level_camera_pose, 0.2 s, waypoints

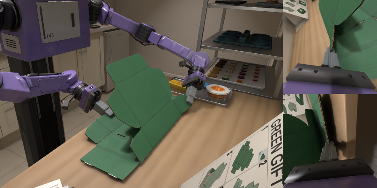R -100 417 691, 80 42 -43, -36 91 21, 3. L 212 399 794, -29 60 -74, -42 62 67, 2. Base. Camera 443, 2 43 90, 100 -4 0
R475604423580542457464591521003 L553600449471560426458562567002 B500500500

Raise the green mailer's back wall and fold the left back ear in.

R475604423579542456463591520000 L551598448476562425483573566000
